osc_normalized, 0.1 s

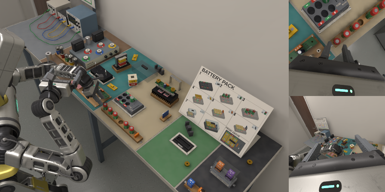R 350 -71 465, 54 84 -7, 84 -53 5, 110. L 503 90 87, 39 -23 -89, -50 -87 1, 35. Base. Camera 318 -967 1186, 27 64 -71, 92 -39 1

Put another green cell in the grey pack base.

[0.000, 0.000, 0.000, 0.000, 0.000, 0.000, -1.00, 0.017, -0.006, -0.041, 0.012, -0.007, 0.000, 0.36, 0.000, 0.000, 0.000]
